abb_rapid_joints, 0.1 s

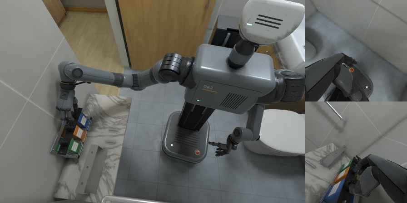R joints -10 36 65 110 67 -95 -42, 318 -656 1009, 21 -10 -97, 97 15 20, 38, tips 17 22 123, 26 75 124, 6 77 123, -13 40 64. L joints -55 15 -8 118 -151 50 -109, 195 138 662, 11 -77 -63, -26 -64 72, 96, tips 17 13 122, 29 -106 123, 6 -107 125, -18 -107 121. Torso joints 655. Base. Camera 510 -174 1700, -46 -15 -87, -28 96 -2
T_ROB_R: MoveAbsJ [-10.2,35.9,65.4,109.5,67.3,-95.4,-42.0], vmax, fine, tool0;
T_ROB_R: g_MoveTo 38.1;
T_ROB_R: Set_thumb [17.3,21.6,122.6];
T_ROB_R: Set_index [26.1,75.2,124.3];
T_ROB_R: Set_middle [5.6,77.3,123.2];
T_ROB_R: Set_ring [-13.2,40.3,64.3];
T_ROB_L: MoveAbsJ [-55.3,15.5,-8.0,117.8,-151.1,49.8,-108.9], vmax, fine, tool0;
T_ROB_L: g_MoveTo 96.0;
T_ROB_L: Set_thumb [16.9,12.6,122.0];
T_ROB_L: Set_index [29.1,-106.0,123.5];
T_ROB_L: Set_middle [5.6,-106.9,124.6];
T_ROB_L: Set_ring [-18.0,-107.0,121.0];
Set_torso [655.3];
Set_base [0.0,0.0,0.0];

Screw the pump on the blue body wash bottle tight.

T_ROB_R: MoveAbsJ [-9.4,40.2,64.0,103.9,66.8,-98.5,-36.3], vmax, fine, tool0;
T_ROB_R: g_MoveTo 39.9;
T_ROB_R: Set_thumb [17.2,19.4,123.0];
T_ROB_R: Set_index [26.1,74.7,124.2];
T_ROB_R: Set_middle [5.6,76.4,124.2];
T_ROB_R: Set_ring [-13.2,40.4,66.8];
T_ROB_L: MoveAbsJ [-55.4,15.5,-7.9,117.8,-151.1,49.7,-108.9], vmax, fine, tool0;
